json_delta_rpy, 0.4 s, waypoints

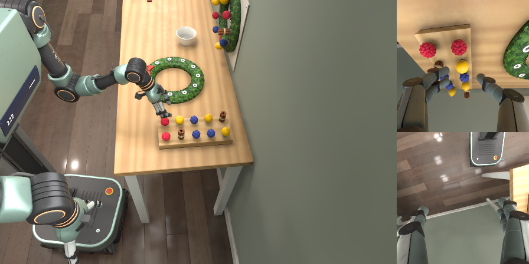R 397 -332 341, 0 0 -100, 0 100 0, 126, tips 0 -75 146, 12 74 147, -12 74 147. L 507 248 137, 47 2 -88, -5 100 0, 50, tips 0 34 146, 12 -33 147, -12 -33 147. Base. Camera 644 -484 1048, 0 57 -82, 99 9 6

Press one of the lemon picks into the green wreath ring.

{"right": {"position": {"x": -0.3, "y": 0.0, "z": 0.1}, "rotation": {"roll": 0.0, "pitch": -0.1, "yaw": 0.0}}, "left": {"position": {"x": 16.3, "y": 1.0, "z": -8.2}, "grip": 0.40, "thumb": {"thumb_x": 0.0, "thumb_y": 0.3, "thumb_z": -0.1}, "index": {"index_x": 0.0, "index_y": -0.5, "index_z": 0.1}, "middle": {"middle_x": 0.0, "middle_y": -0.5, "middle_z": 0.1}}, "base": {"forward": -0.1, "left": 0.1, "turn_left": 0.0}}
